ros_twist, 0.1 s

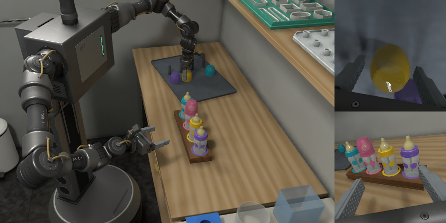R 478 -126 966, 54 82 -20, 84 -55 -1, 88. L 380 578 836, 0 0 -100, 1 -100 0, 78. Base. Camera 854 -1061 1855, -27 75 -61, 94 35 1

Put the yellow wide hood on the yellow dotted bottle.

right_twist: {linear: {x: 0.000, y: 0.000, z: 0.000}, angular: {x: 0.00, y: 0.00, z: 0.00}}
right_gripper: {position: 0.088}
left_twist: {linear: {x: 0.002, y: 0.000, z: -0.005}, angular: {x: 0.00, y: 0.00, z: 0.00}}
left_gripper: {position: 0.051}
cmd_vel: {linear: {x: 0.000, y: 0.000}, angular: {z: 0.00}}
